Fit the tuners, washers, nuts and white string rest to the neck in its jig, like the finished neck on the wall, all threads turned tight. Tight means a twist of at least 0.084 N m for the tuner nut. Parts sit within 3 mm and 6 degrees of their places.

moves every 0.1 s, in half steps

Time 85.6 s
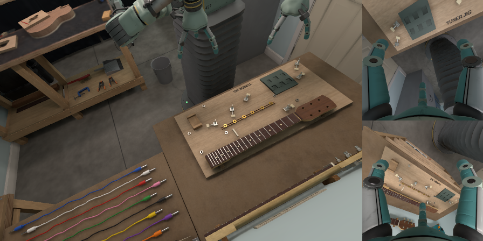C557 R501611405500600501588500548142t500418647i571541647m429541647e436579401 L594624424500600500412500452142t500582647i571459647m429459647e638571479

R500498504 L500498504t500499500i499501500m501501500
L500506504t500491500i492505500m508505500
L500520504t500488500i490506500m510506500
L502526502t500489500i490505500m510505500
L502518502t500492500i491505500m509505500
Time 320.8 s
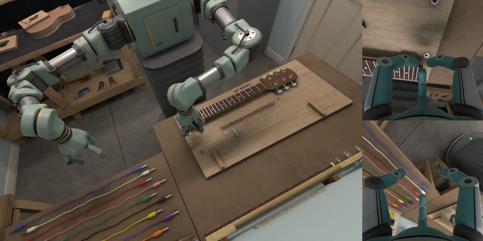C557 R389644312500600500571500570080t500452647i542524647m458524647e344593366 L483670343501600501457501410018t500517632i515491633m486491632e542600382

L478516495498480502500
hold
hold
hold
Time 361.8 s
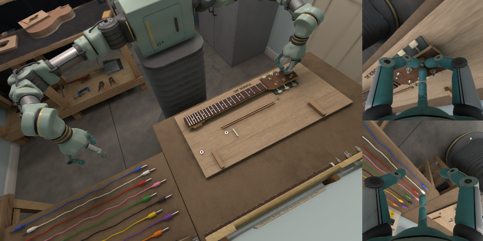C557 R389644312500600500571500570080t500452647i542524647m458524647e344593366 L606670414494600493592508539013t500514632i513493633m487493633e601609488

L498500504510352509500
L498504504510360509500
L498508502506400506500
L500510502t500496500i496502500m504502500
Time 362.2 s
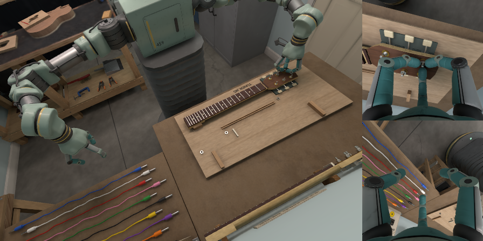C557 R389644312500600500571500570080t500452647i542524647m458524647e344593366 L606671415494600494535508593013t500514632i513493633m487493633e601610489

Lt500495500i495503500m505503500
L500502502t500495500
L498500502500500500500t500500499i499501499m501501499
Lt500497498i495503496m505503496
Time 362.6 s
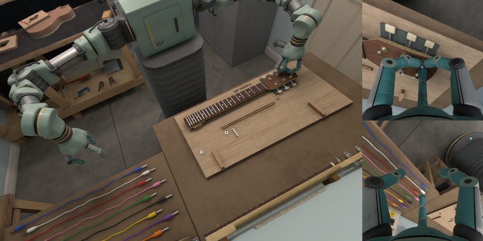C557 R389644312500600500571500570080t500452647i542524647m458524647e344593366 L606672415494600493528508596008t500512633i510494634m489494634e600610489

Lt500497497i495503495m505503495
L500500502500508500500
L500500502496546498500i495502497
L500500502494590494500
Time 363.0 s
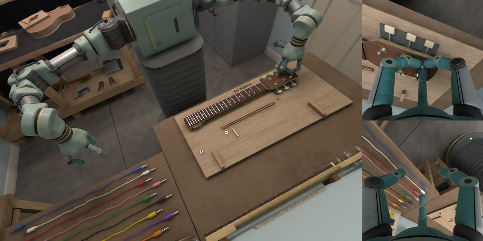C557 R389644312500600500571500570080t500452647i542524647m458524647e344593366 L606672415494600493534508594008t500512632i510495633m490494633e601610489

L500500502492622492500m504503497
L498500502492634492500
L500500502490638491500t500496497i494503496m506504496
L500500502490638491500
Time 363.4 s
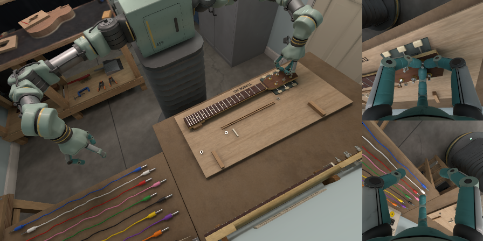C557 R389644312500600500571500570080t500452647i542524647m458524647e344593366 L606672415494600493589509545008t500512632i510495632m490494633e601609488

L500500502491638490500t500494497i493504495m507504495
L500500502491638490500t500494496i492504495m508505494
L500500502491638490500
L500500502490638491500i491505494m509506493
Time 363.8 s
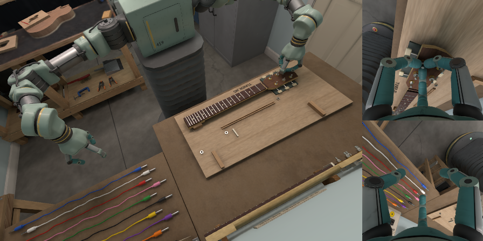C557 R389644312500600500571500570080t500452647i542524647m458524647e344593366 L606672415494600493594504466008t500512632i510495632m490494633e601607489

L500500502491638490500
L498500502489638489500
L498500502489638489500
L498500502488638491500
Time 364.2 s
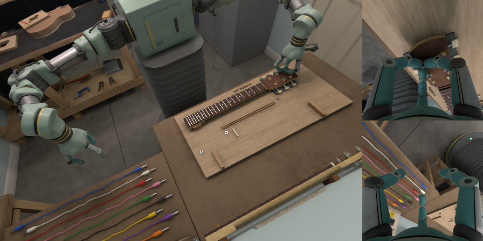C557 R389644312500600500571500570080t500452647i542524647m458524647e344593366 L606672415494599492540496409008t500512632i510495632m490494633e601606489

L498500502491638490500
L498500502491638490500
L498500500491638490500
L498500500489638489500t500493495i491504495m509505494
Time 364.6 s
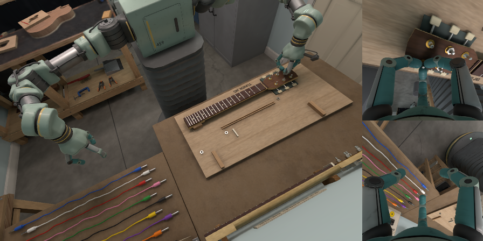C557 R389644312500600500571500570080t500452647i542524647m458524647e344593366 L606672415493599492461490408008t500512633i510495632m490495632e601605489

L498500502489638489500
L498500502489638489500
L498502502491638490500
L498502502491638490500
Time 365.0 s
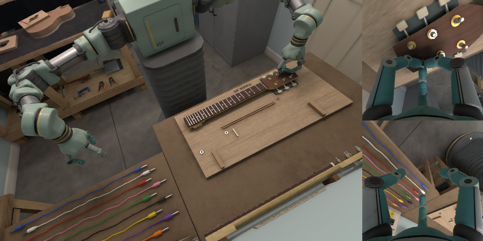C557 R389644312500600500571500570080t500452647i542524647m458524647e344593366 L607672415493599492406491466008t500512633i510495633m490494632e601605489

L498502502491638490500
L498502502489638489500
L498502502489638489500
L498502502491630490500
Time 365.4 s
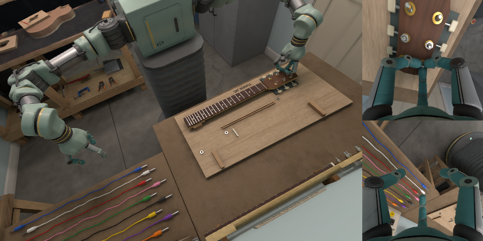C557 R389644312500600500571500570080t500452647i542524647m458524647e344593366 L606672415493599491411497545008t500512632i510495633m490494632e601604489

L498502502494594492500
L498502502496550496500
hold
hold
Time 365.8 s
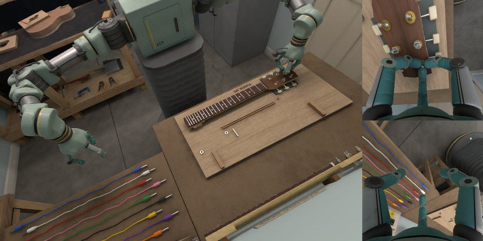C557 R389644312500600500571500570080t500452647i542524647m458524647e344593366 L606672415493599491436502577008t500512632i510494633m490494632e601604489

hold
L498498502t500495496i493504495m506504496
L498494502502492502500t500498499i498501499m502502499
L498490502504450504500t500501500i501500500m499500500
L498484502508404508500t500502500i502499500m498499500
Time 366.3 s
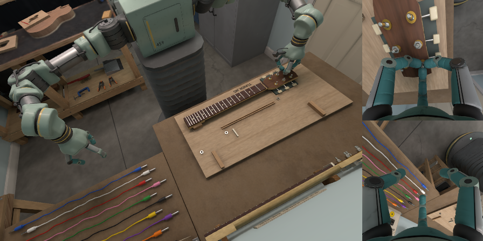C557 R389644312500600500571500570080t500452647i542524647m458524647e344593366 L606672415492599492431501573008t500512632i510494633m490494633e601604489

L498486502509368510500
L500490502509356510500i502498500
L500496504511354513500t500501500
L500498502511354513500
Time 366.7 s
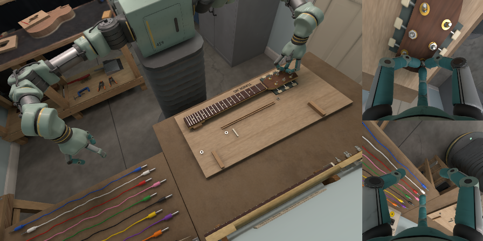C557 R389644312500600500571500570080t500452647i542524647m458524647e344593366 L606670415493599492400493502012t500514632i512493633m488493633e601604489

L500498502511352513500
L500498502509352510500
L498498502509352510500
L498498502509354512500
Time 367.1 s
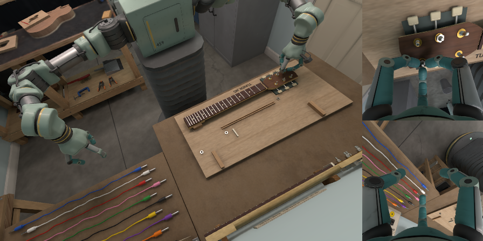C557 R389644312500600500571500570080t500452647i542524647m458524647e344593366 L606671415493599492435489425013t500514632i513493633m488493633e601605489

L498496502511354513500
L500496502511352513500
L500498502511352513500
L500498502511352513500
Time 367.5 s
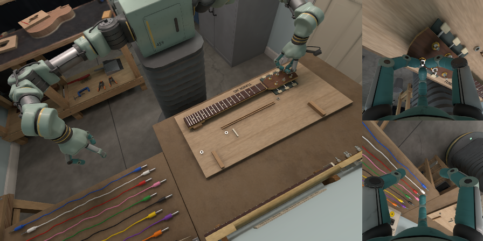C557 R389644312500600500571500570080t500452647i542524647m458524647e344593366 L606670415493599492516493402013t500514632i513493633m488493633e601606489

L500498502511352513500
L498498502511352513500
L498498502511354511500
L498498502511354511500
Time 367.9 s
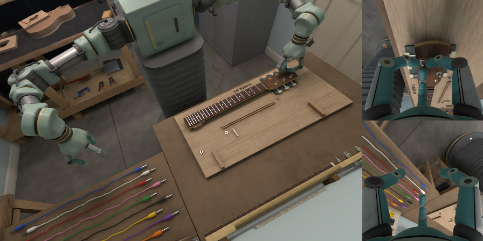C557 R389644312500600500571500570080t500452647i542524647m458524647e344593366 L606670415492599492586502449013t500514632i513493633m488493633e601607489

L498498502509354512500
L500498502509352512500e500502498
L500498502509352512500
L500498502511352513500
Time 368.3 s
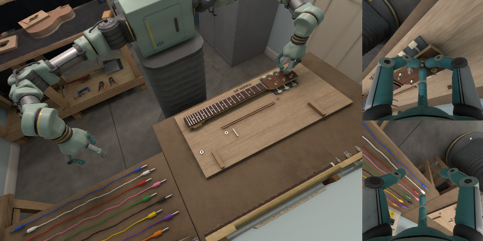C557 R389644312500600500571500570080t500452647i542524647m458524647e344593366 L606670415493599491594510532013t500514632i513493633m488493633e601607489

L498500502511352513500
L498504502511360513500
L500510502508400508500
L500514504t500496501i496502500m504502500
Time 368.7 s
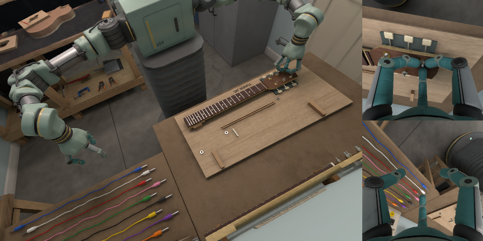C557 R389644312500600500571500570080t500452647i542524647m458524647e344593366 L606671414492599492541511591013t500514632i513493633m488493633e601609489

L500512504i495503500
Lt500495500m504502500
Lt500498498i496502497m503502498
L498504502500508500500t500497497i495503495m505503496
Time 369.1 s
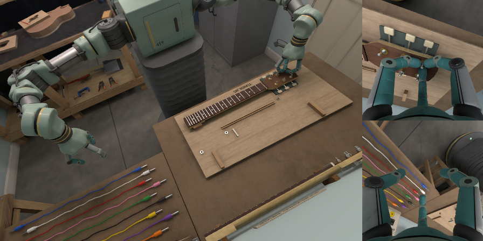C557 R389644312500600500571500570080t500452647i542524647m458524647e344593366 L606672415493599491534511593008t500512633i510494634m490494633e601609489

L498504502496548496500
L498504502492596492500i496503497
L498502502491632490500
L498502502491646488500
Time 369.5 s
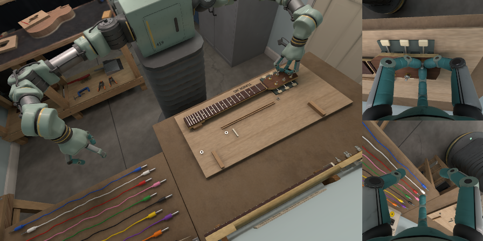C557 R389644312500600500571500570080t500452647i542524647m458524647e344593366 L606673414493599491570511571008t500512632i510494632m490494632e601608489

L500502502491650488500
L500502504489650487500
L500502504489650487500
L500502502489650487500
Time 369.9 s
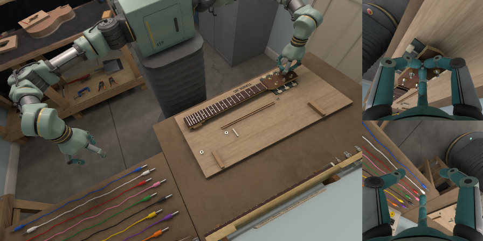C557 R389644312500600500571500570080t500452647i542524647m458524647e344593366 L606673415493599492599507492008t500512632i510494632m490494632e601607489

L500502502489650487500t500495497i494503497m506504496
L500502502489650487500m507504495
L500502502489650487500t500494496i493504496m508504494
L498502502489648487500
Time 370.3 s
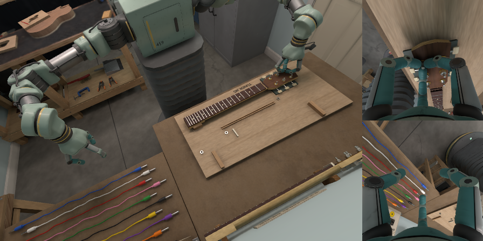C557 R389644312500600500571500570080t500452647i542524647m458524647e344593366 L606673415493599492558498419008t500512632i510494632m490494632e601606489

L498502502491630490500t500493495i492505495m509505493
L500502502490610491500
L500502502492596492500t500492494i490505494m511506492
L500502502492590492500
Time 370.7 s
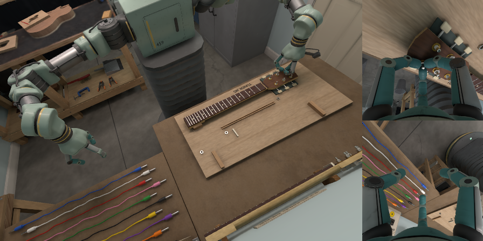C557 R389644312500600500571500570080t500452647i542524647m458524647e344593366 L606673415492599492493491401008t500512633i510494632m490495632e601606489

L498502502494588492500t500491493i489506492m512506491
L498502502494588494500
L498502502494588494500t500490492i488507491m513507490
L498502502492588494500
